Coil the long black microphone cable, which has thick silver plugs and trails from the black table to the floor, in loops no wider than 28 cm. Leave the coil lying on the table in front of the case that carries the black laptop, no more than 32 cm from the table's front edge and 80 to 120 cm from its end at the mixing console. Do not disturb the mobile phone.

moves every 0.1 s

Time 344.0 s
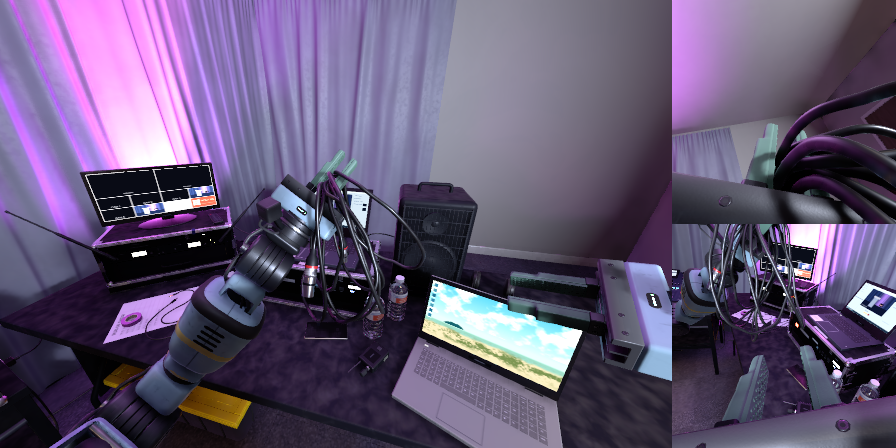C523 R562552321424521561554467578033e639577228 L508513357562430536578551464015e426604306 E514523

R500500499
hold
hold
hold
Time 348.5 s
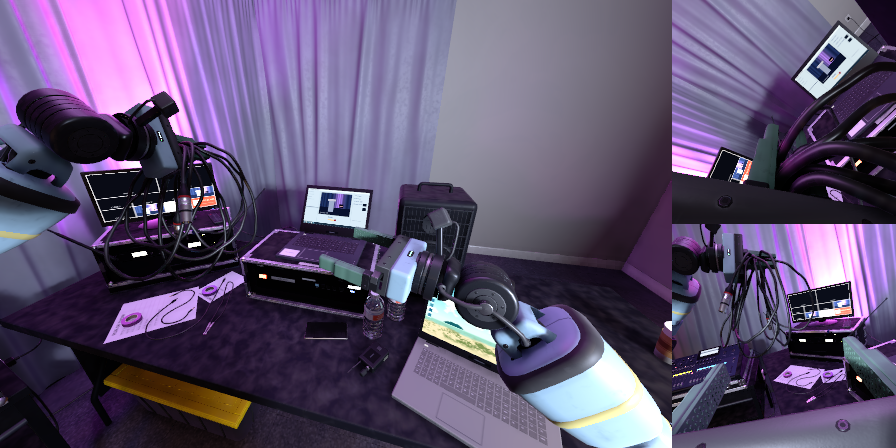C523 R504548346414493551551500586110e600591273 L430515389524526593535588467013e375549294 E514523

hold
hold
hold
R500502500 L501503500
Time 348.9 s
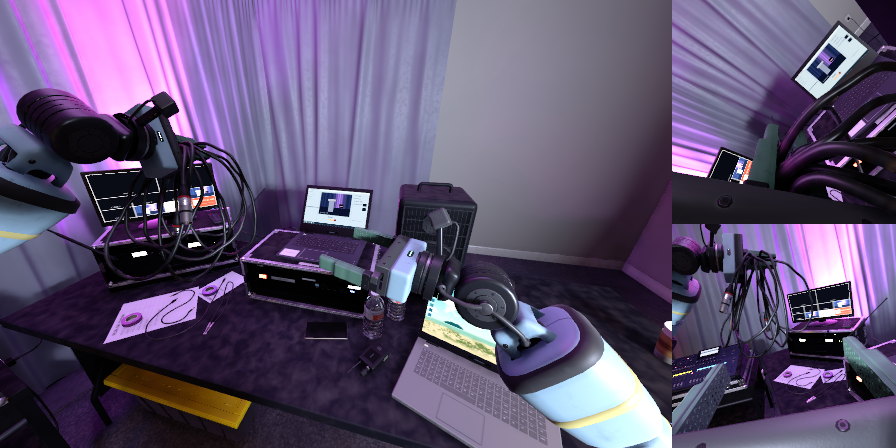C523 R504548346414493551551500586110e600591273 L430515389524526593535588467013e375549294 E514523

R500508501e500509501 L501508502498501500500e500507503
R501514502499500501500e499519504 L500514503e501516506
R501518502e498527506 L500519503498500501500e502523509
R500518501500500500500e497529508 L500518501e502526510
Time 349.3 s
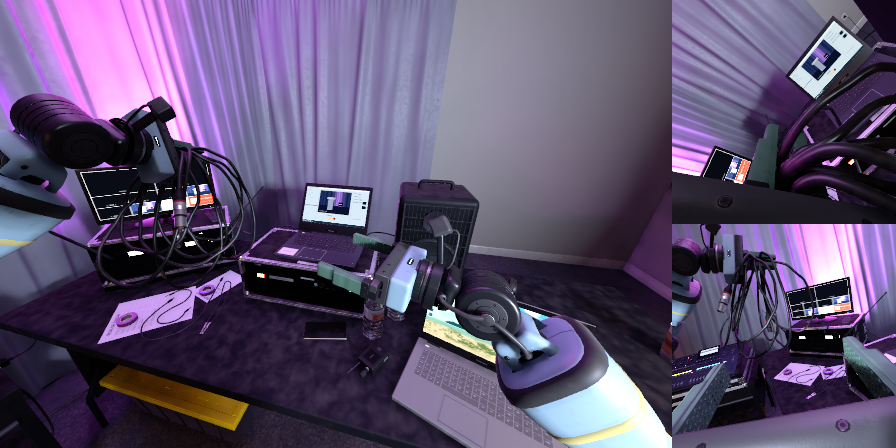C523 R503550343414493551551502586110e599594270 L429517386525528593534587465013e375551292 E514523

R500521499e496532507 L500520499499500500500e501529509
R500524499e496534505 L499524499e500530506
R500520499e496531505 L499521499e500527505
R500520499e497529505 L500520499e500526505
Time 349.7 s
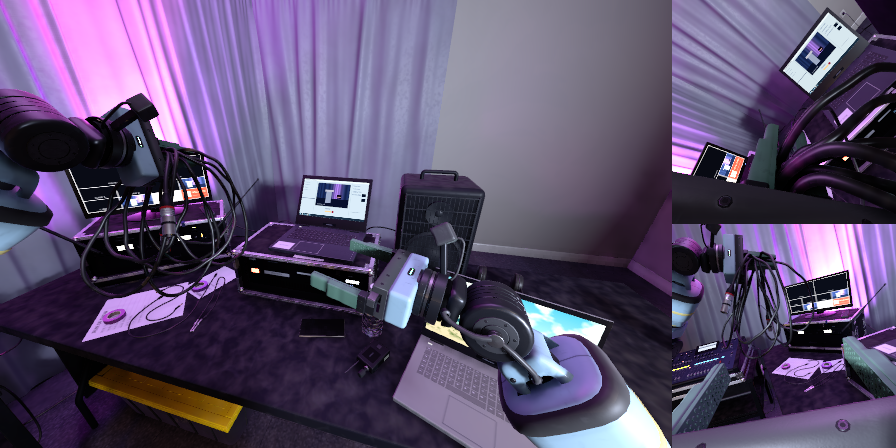C523 R501549336414494551551502586110e595597265 L427517379524528593534587465013e373553288 E514523

R500519499e497527505 L500518498e501525506
R500518500e497526505 L500517499e502524506
R500517499e496525505 L500517499e502523505
R500518499e497525504 L500518499e501523504
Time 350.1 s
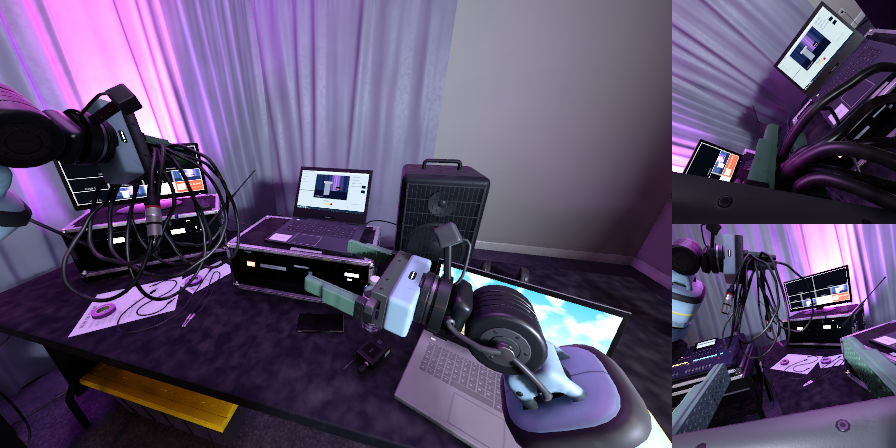C523 R500547331414493551551501586110e593599263 L426515374525528593534587465013e372553286 E514523

R500518500e497524504 L500518499e501523504
R500517500e497523504 L500517499499500500500e502523505
R500518499e497524503 L500518499e501523504
R500520499e497525502 L500520499e500523503
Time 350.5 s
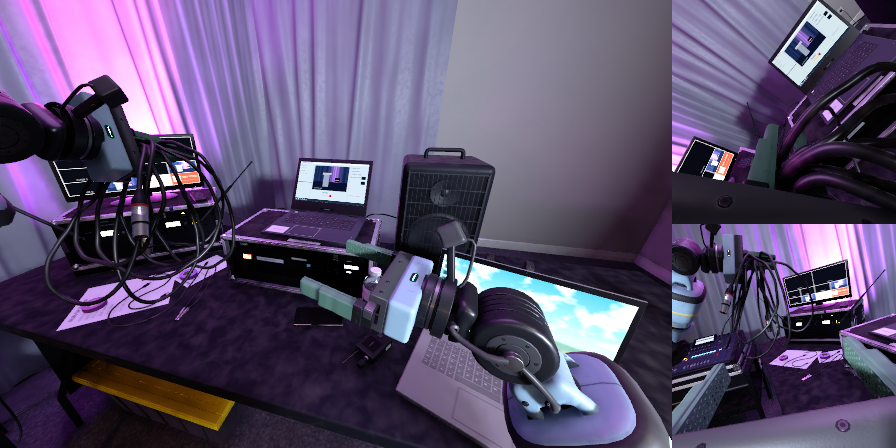C523 R499546327414494551551501586110e590600261 L425513371525527593534587465013e371553284 E514523

R500520500e497524502 L500519499e501523503
R500520500e497523501 L500519499e501522503
R500519500e498522501 L500518500e500521502
R500518499e498521502 L500518500499500500500e500520502
